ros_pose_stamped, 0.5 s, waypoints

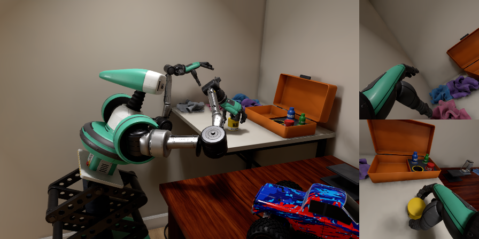R 633 -87 54, 25 35 -90, 82 -57 0, 65, tips 15 6 125, 24 87 126, 6 85 126, -10 41 66, -22 39 60. L 647 277 204, 76 -1 -64, -64 1 -76, 96, tips 15 12 123, 21 -106 124, 4 -106 125, -13 -107 122, -28 -104 102. Base. Camera -102 -1298 498, 33 89 -31, 94 -35 1
right_pose: {position: {x: 0.6329, y: -0.0874, z: 0.0541}, orientation: {x: -0.865, y: -0.452, z: -0.196, w: 0.101}}
right_gripper: {position: 0.0647}
right_thumb: {thumb_x: 0.0149, thumb_y: 0.0065, thumb_z: 0.1246}
right_index: {index_x: 0.0241, index_y: 0.0869, index_z: 0.1257}
right_middle: {middle_x: 0.0064, middle_y: 0.0854, middle_z: 0.1257}
right_ring: {ring_x: -0.0100, ring_y: 0.0407, ring_z: 0.0657}
right_little: {little_x: -0.0216, little_y: 0.0390, little_z: 0.0597}
left_pose: {position: {x: 0.6475, y: 0.2765, z: 0.2037}, orientation: {x: -0.638, y: 0.645, z: -0.300, w: 0.296}}
left_gripper: {position: 0.0960}
left_thumb: {thumb_x: 0.0151, thumb_y: 0.0120, thumb_z: 0.1231}
left_index: {index_x: 0.0211, index_y: -0.1057, index_z: 0.1242}
left_middle: {middle_x: 0.0040, middle_y: -0.1062, middle_z: 0.1253}
left_ring: {ring_x: -0.0125, ring_y: -0.1069, ring_z: 0.1215}
left_little: {little_x: -0.0281, little_y: -0.1044, little_z: 0.1022}
base: {forward: 0.0000, left: 0.0000, turn_left: 0.000}

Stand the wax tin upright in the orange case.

right_pose: {position: {x: 0.6328, y: -0.0876, z: 0.0544}, orientation: {x: -0.865, y: -0.452, z: -0.196, w: 0.101}}
right_gripper: {position: 0.0494}
right_thumb: {thumb_x: 0.0151, thumb_y: 0.0126, thumb_z: 0.1246}
right_index: {index_x: 0.0241, index_y: 0.0784, index_z: 0.1257}
right_middle: {middle_x: 0.0064, middle_y: 0.0748, middle_z: 0.1257}
right_ring: {ring_x: -0.0100, ring_y: 0.0407, ring_z: 0.0656}
right_little: {little_x: -0.0212, little_y: 0.0391, little_z: 0.0592}
left_pose: {position: {x: 0.6475, y: 0.2766, z: 0.2036}, orientation: {x: -0.638, y: 0.645, z: -0.300, w: 0.296}}
base: {forward: 0.0000, left: 0.0001, turn_left: 0.000}
